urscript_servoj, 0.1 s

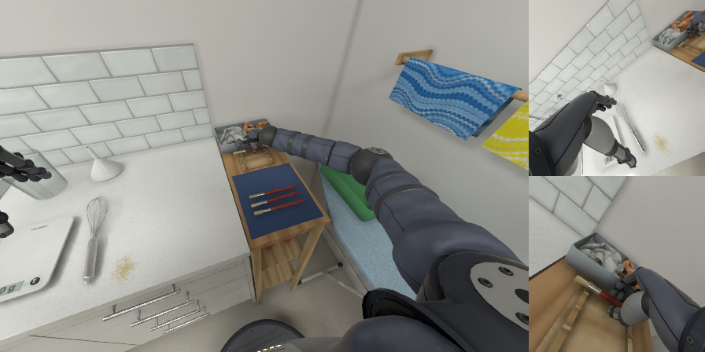R joints 71 32 -80 68 33 -44 56, 765 -208 938, 29 0 -96, 96 -1 29, 17, tips 15 31 124, 24 62 126, 6 63 125, -10 40 66, -21 39 60. L joints 92 70 -55 128 82 -98 54, 435 277 1200, 0 0 -100, -100 0 0, 96, tips 15 12 123, 21 -106 124, 4 -106 125, -13 -107 122, -28 -104 102. Torso joints 728. Base. Head -20 46. Camera 128 -28 1441, 66 -24 -72, -34 -94 0
servoj([1.2338, 0.5596, -1.3955, 1.1835, 0.5687, -0.7676, 0.9825]) # right
rq_move(210) # right
set_thumb([0.015, 0.031, 0.124]) # right
set_index([0.024, 0.062, 0.126]) # right
set_middle([0.006, 0.063, 0.125]) # right
set_ring([-0.010, 0.040, 0.066]) # right
set_little([-0.021, 0.039, 0.060]) # right
servoj([1.6082, 1.2235, -0.9636, 2.2391, 1.4332, -1.7130, 0.9459]) # left
rq_move(0) # left
set_thumb([0.015, 0.012, 0.123]) # left
set_index([0.021, -0.106, 0.124]) # left
set_middle([0.004, -0.106, 0.125]) # left
set_ring([-0.013, -0.107, 0.122]) # left
set_little([-0.028, -0.104, 0.102]) # left
set_torso([0.728])
set_base([0.000, 0.000, 0.0000])
set_head([-0.3503, 0.7974])

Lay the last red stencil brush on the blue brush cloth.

servoj([1.2261, 0.5644, -1.3942, 1.1914, 0.5616, -0.7674, 0.9890]) # right
set_thumb([0.015, 0.031, 0.125]) # right
set_middle([0.006, 0.062, 0.125]) # right
servoj([1.6080, 1.2223, -0.9643, 2.2379, 1.4322, -1.7129, 0.9456]) # left
set_base([0.000, 0.000, 0.0002])
